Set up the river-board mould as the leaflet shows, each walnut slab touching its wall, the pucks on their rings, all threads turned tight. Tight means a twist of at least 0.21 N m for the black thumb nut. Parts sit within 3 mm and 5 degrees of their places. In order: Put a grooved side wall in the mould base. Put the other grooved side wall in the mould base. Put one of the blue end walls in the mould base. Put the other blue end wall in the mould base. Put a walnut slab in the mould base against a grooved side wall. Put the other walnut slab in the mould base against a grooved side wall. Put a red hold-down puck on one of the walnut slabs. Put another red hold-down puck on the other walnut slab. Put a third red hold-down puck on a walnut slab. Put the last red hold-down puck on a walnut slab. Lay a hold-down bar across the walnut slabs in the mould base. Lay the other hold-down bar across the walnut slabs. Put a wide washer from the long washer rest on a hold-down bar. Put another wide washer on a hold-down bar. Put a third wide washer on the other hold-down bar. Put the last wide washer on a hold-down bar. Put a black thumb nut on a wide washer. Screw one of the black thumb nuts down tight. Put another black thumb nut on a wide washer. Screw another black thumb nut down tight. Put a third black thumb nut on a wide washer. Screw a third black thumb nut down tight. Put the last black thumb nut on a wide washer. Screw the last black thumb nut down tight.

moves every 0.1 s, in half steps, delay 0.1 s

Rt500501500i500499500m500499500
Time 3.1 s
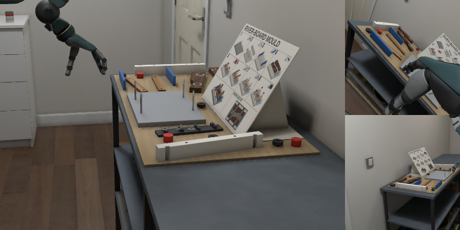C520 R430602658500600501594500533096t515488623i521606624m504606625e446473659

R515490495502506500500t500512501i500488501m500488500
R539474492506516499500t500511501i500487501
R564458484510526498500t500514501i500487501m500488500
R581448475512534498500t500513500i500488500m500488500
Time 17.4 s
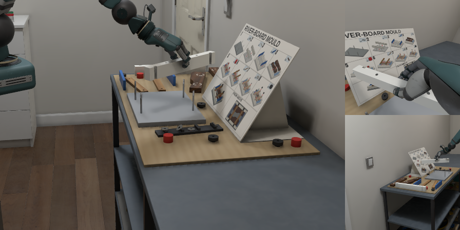C520 R512586637542579545573500432019t515528625i521562625m504563625e402487633

R499498502 B500500586
Ri500492498m501494497 B500500587
B500500589
B500500589
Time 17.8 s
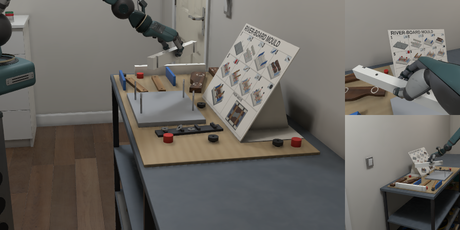C520 R506586671531579553586500450019t515528625i521562625m504563625e399487645

B500500589
B500500588
B500500587
B500500585
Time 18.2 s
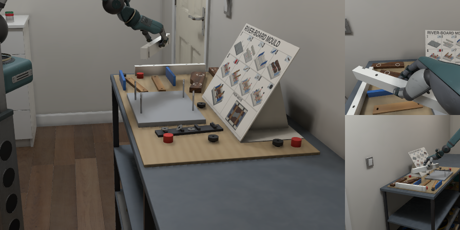C520 R489586708517579559596500473019t515528625i521562625m504563625e392487655

B500500582
B500500579
B500500575
B500500571
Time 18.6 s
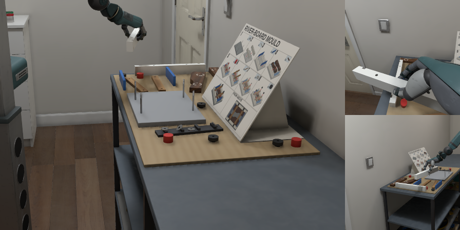C520 R463586740500579562600500500019t515528625i521562625m504563625e384487663

R499498498 B500500566
B500500561
B500500556
R500500500 B500500551
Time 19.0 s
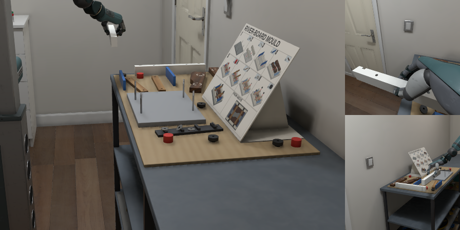C520 R442586757490579561599500516019t515528625i521562625m504563625e376487669

B500500544
B500500537
R502498500 B500500530
B500500524
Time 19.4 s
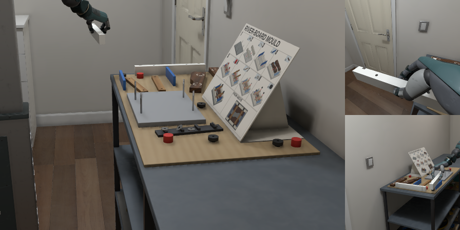C520 R423586768482579559595500530019t515528625i521562625m504563625e371487671

B500500516
R502498498 B500500509
B499500503
B493500500
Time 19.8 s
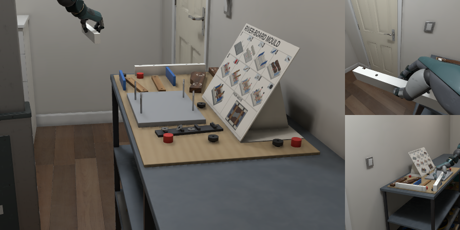C520 R417586771479579558594500534019t515528625i521562625m504563625e368487672

B485500497
B476500496
B468500495
B461500495
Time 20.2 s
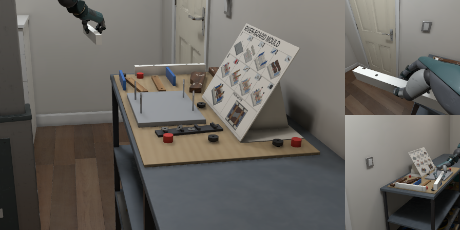C520 R420586764480579558594500533019t515528625i521562625m504563625e370487667

B454500493
B447500493
B441501492
B436501491
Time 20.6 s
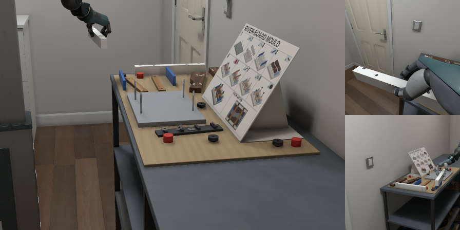C520 R429586744481579558595500532019t515528625i521562625m504563625e377487649

B432501491
B429500493
B427501492
B425501490
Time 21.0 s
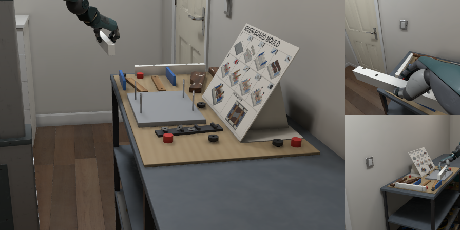C520 R441586715482579559596500529019t515528625i521562625m504563625e386487622

B425501490
B426501492
R498498500 B428501491
B431501492
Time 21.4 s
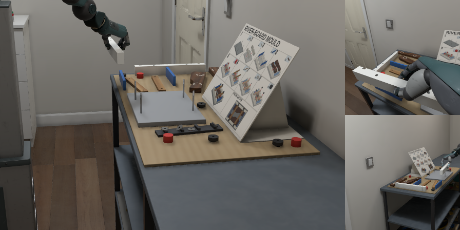C520 R453586682484579559596500526019t515528625i521562625m504563625e396487592

B435500493
B439500493
B445500493
B451500492
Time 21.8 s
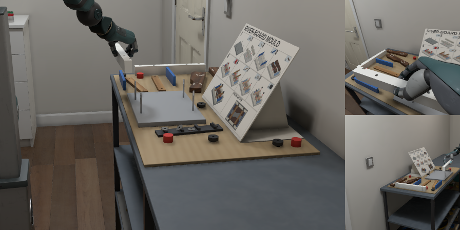C520 R463586655485579560597500524019t515528625i521562625m504563625e403487565

B458500494
B465500495
B473500496
B481500497
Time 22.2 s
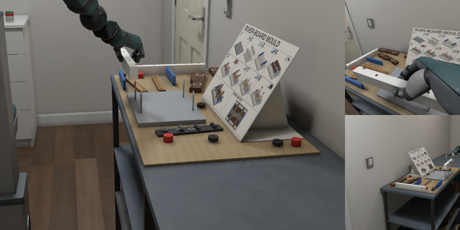C520 R468586637486579560597500523019t515528625i521562625m504563625e408487547

B490500498
hold
hold
hold
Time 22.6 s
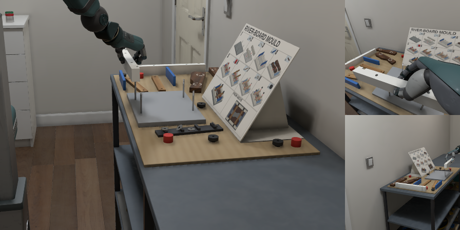C520 R470586634486579560597500522019t515528625i521562625m504563625e410487541

hold
hold
hold
R512512497498500499500
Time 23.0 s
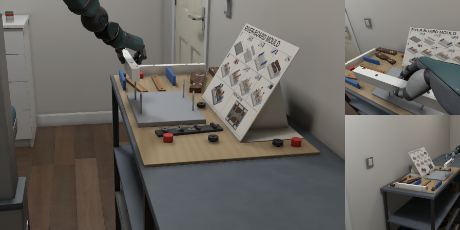C520 R470586634486579560597500522019t515528625i521562625m504563625e410487542

R525524493496502499500
R533534492496502499500
R533538492496502499500
R522534491498502499500
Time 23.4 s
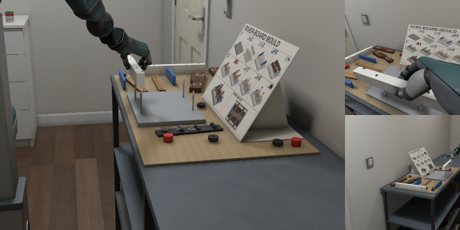C520 R475592633488581558598500521019t515528625i521562625m504563625e413489544

R511526495
R503514497
hold
hold
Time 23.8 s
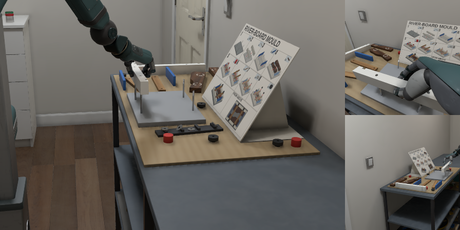C520 R477597632489581557598499521019t515528625i521562625m504563625e416492547

hold
R502504499
R502508499t503513496
R502512499
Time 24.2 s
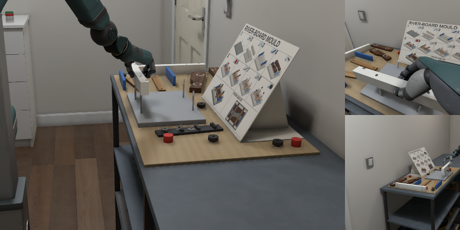C520 R477597632489581557598499520019t515528625i521562625m504563625e416492547

R500514500
R500518500500500500500
R500518500
R499520498
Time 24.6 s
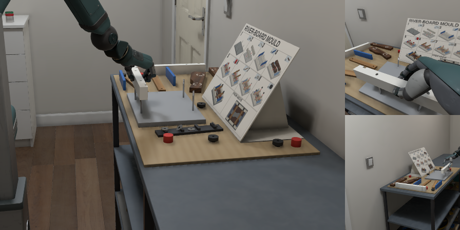C520 R478601632489581557598499520019t516528624i521562626m504562625e418494549

R499520498
R499518498t501513497m500495498
R500516500
R500510500
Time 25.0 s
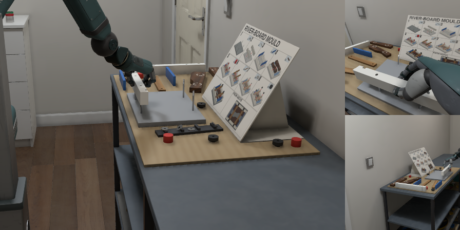C520 R478605632489581557598499520019t516528624i521562626m504562625e420496551

hold
hold
R503504497
hold
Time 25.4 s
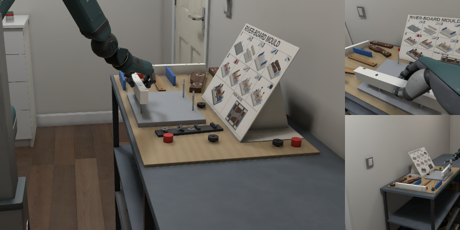C520 R478605632489581557598499521019t516528624i521562626m504562625e420496551

R499504496t499513496
R494504495
R496504499
R500504500
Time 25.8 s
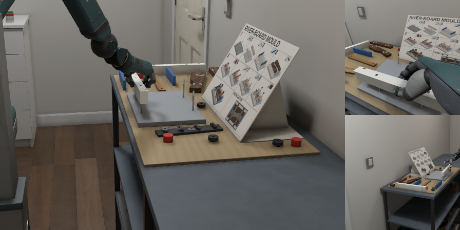C520 R477605632489581558598499521019t516528624i521562626m504563625e420496551

R501504496
R502504491
R500504494
R499504496
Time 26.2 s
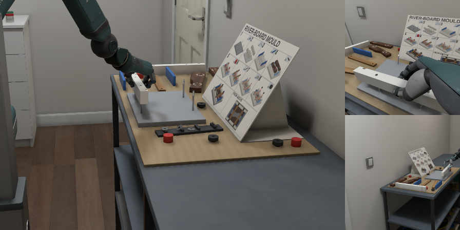C520 R478605632489581557598499520019t516528624i521562626m504562625e420496551

R499504498
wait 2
R499508496
R499510496499498498500t498513497
R499512496499498496500
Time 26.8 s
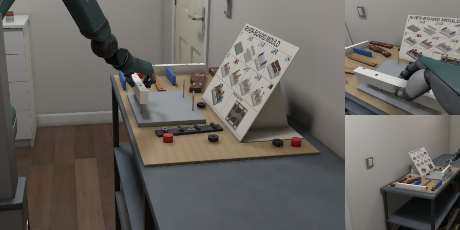C520 R478605632489581558598499520019t516528624i521562626m504562625e420496551

R499514496499498496500
hold
R499514498
hold
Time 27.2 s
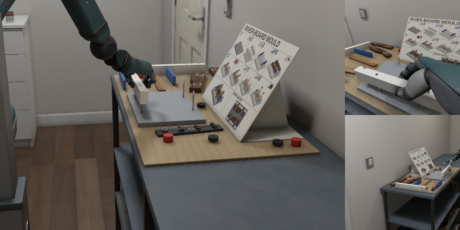C520 R478606632490581558597496522019t517528624i521562626m504562624e420496552

Rt496513497
hold
R503514497
R505514496
R501508498
R493496496
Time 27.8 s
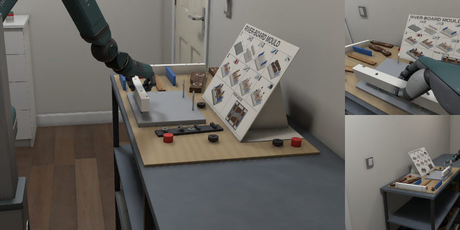C520 R478608632490581557598497522019t514527625i521562625m504562625e421497552

R494496500
R499498502
R502498499
R502498493
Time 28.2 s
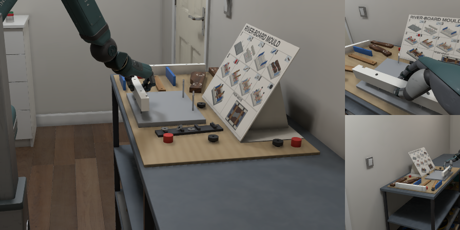C520 R477608632490581557598497522019t514528625i521562625m504562625e421497552

R501498496
R500498500
hold
hold
R499494502498500501500t500513496i500492497
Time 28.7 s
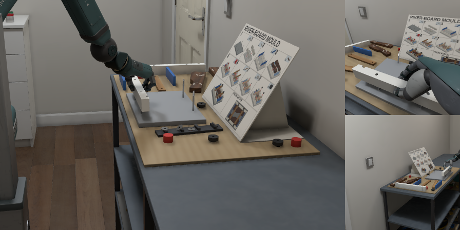C520 R478608631490581557598497522019t514528625i521562625m504562625e421497552

R499492504497500503500
hold
hold
hold
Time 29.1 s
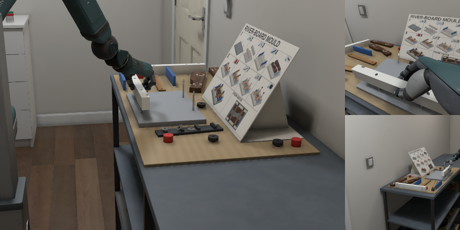C520 R478607632489582556598498522019t514527624i521561625m504562625e421497552

R500512500498500501500
R500528500
R500536500499500502500t501514497
R498534499499500502500
